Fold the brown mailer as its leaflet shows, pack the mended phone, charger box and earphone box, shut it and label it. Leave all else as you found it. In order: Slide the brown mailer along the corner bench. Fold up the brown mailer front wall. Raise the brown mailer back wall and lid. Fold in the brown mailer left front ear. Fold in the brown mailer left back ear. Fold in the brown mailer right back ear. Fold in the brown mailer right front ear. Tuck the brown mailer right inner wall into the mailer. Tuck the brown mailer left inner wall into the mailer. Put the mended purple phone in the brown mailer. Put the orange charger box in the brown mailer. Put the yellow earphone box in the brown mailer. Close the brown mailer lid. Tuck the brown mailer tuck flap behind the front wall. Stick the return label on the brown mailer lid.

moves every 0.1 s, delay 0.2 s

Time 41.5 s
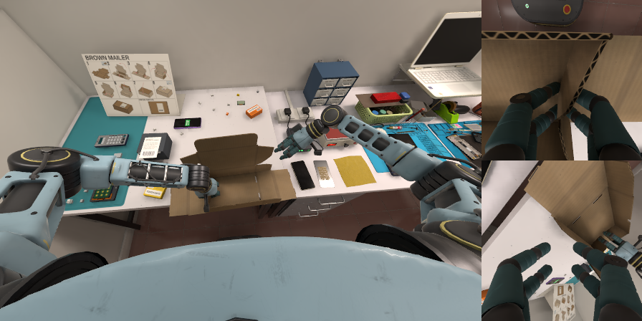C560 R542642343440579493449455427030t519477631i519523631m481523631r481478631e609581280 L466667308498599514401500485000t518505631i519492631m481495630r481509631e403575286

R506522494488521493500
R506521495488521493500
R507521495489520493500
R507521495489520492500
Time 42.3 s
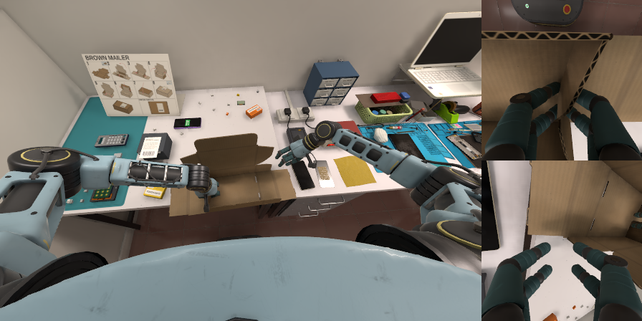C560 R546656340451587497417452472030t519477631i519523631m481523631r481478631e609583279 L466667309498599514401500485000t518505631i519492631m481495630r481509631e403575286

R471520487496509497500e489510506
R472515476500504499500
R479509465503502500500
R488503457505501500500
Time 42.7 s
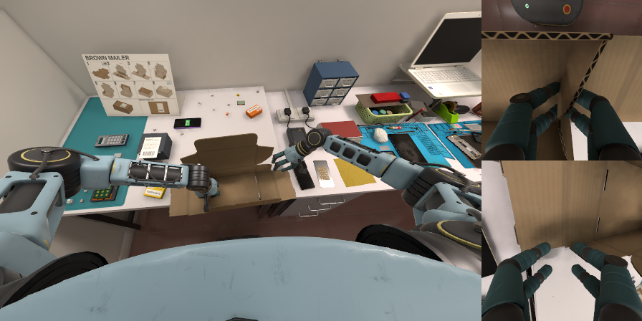C560 R539663336454589497412454486030t519477631i519523631m481523631r481478631e606586280 L467667308498599514401500485000t518505631i519492631m481495630r481509631e403575286

R487499454506501501500
R480495457506501501500m500501500 L500507498
R470494463506501501500
R461494474506501501500
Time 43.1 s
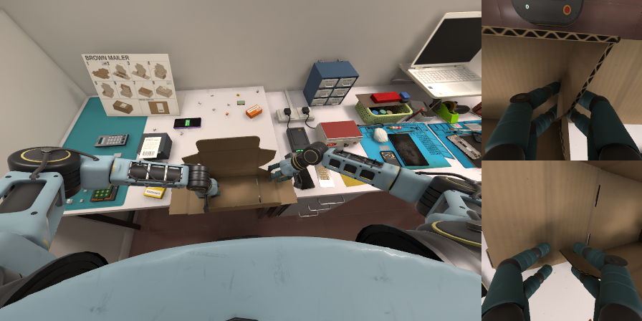C560 R535664323454589504412455485030t519477631i519523631m481522631r481478631e611584273 L466667308498599514401500485000t518506631i519492631m481495630r481509631e402575287

R456497485506501501500m500503501
R453502498505501500500i500494498m500509502 L499507500502500500500
R454507508504500497500i500489497m500514503
R462509517504501491500i500496499m500510502
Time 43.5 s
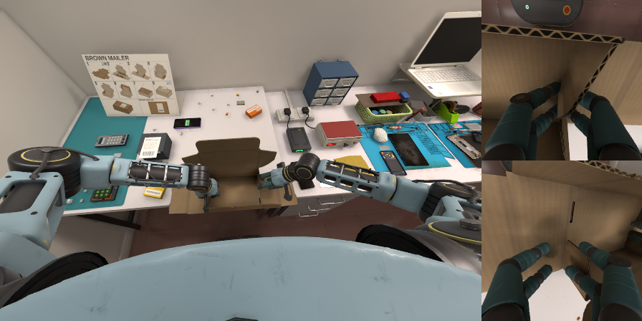C560 R522663317453588510412455484033t519477631i519526632m481519630r481478631e608588273 L466667308498599514401500485000t518506631i519492631m481495630r481509631e402575287

R470508520504501486500i500499500
R478505522504502485500 L499507499
R487503518503501488500
R508501503500500499500m500501500
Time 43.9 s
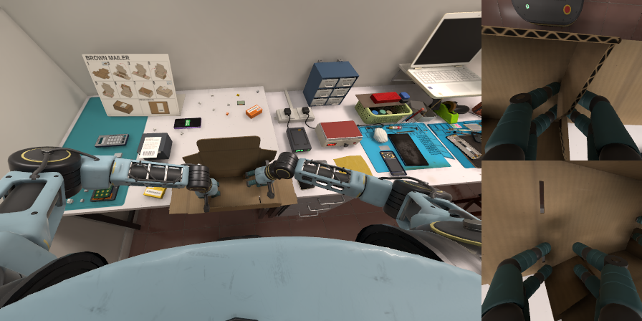C560 R513665322462592514408464483030t519477631i519523631m481527632r481478631e600594278 L467667309498599514401500485000t518506631i519492631m481495630r481509631e402576287

R531497485497499509500t499501500i500499500m500499499r500501500
R552493473495498514500t499504499i500493499m500491498r500506499 L500507498
R562489470494498513500t500506498i500490497m500486496r500510497
R565487475494499507500t500499500i500502500m500498500r500498500
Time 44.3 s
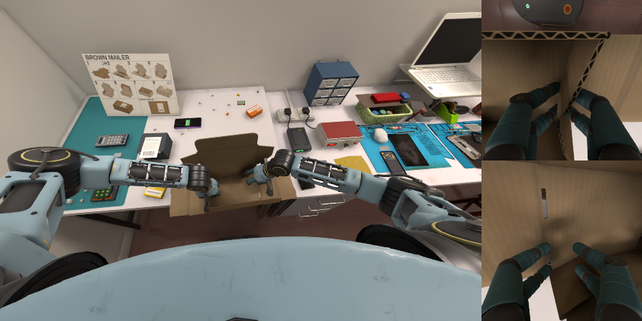C560 R519664320462592512408464483027t518478631i519521631m481525631r481479631e603592276 L467667308499599514401501485000t518505631i519492631m481495630r481509631e403575286

R566487479494499501500r500495501
R565488481494499498500
R561490479495499498500
R545496470495499501500m500501500
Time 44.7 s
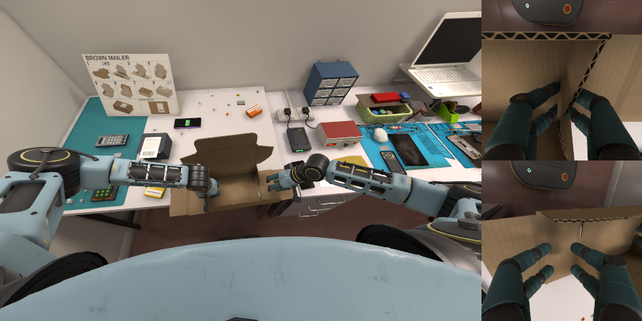C560 R539660313457590506410458484028t518477631i519522631m481522631r481479630e617578268 L467667309498599515401501485000t518505631i519492631m481495630r481509631e402575286

R523503464497499504500
R494511470498499504500
R473514486499499503500
R468511510
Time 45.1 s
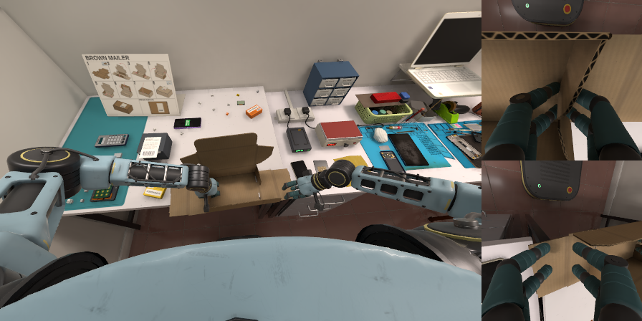C560 R549661303455589502412456485030t518477631i519523631m481523631r481478631e622568262 L466667309498599515401501485000t518505631i519492631m481495630r481509631e402575287

R473506528
R477499538e483522523
R475495538e481521524
R468493531
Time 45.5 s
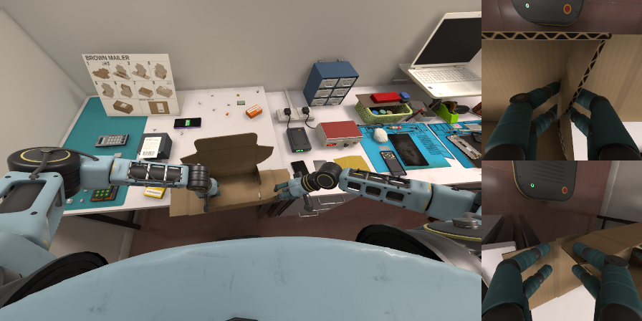C560 R540664309454589501412454485030t518477631i519523631m481523631r481478631e618577267 L466667309498599515401501485000t518505631i519492631m481495630r481509631e402575287

R462492522
R457494510i500501501
R456497499
R458502487500501499500
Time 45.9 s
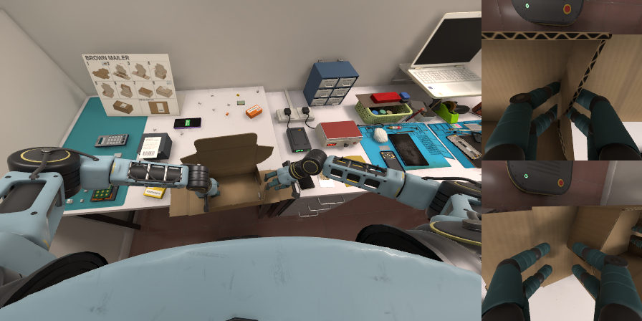C560 R531662317454589501412454485029t518477631i519522631m481523631r481478631e613583272 L466667309498599514401501485000t518505631i519492631m481495630r481509631e402575286

R463506478501501496500
R471508473501501491500i500502500
R479508472503501486500
R486506474503501485500
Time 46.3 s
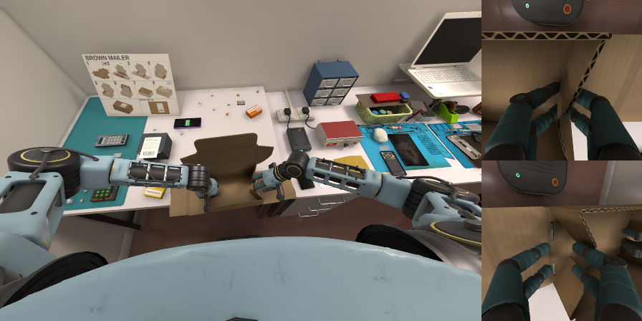C560 R517663312457590502410458485030t518477631i519523631m481523631r481478631e604591276 L467667309498599515401501485000t518505631i519492631m481495630r481509631e402575286

R492503478502500489500
R504501490500500499500
R517499502499499508500
R530497511499500512500
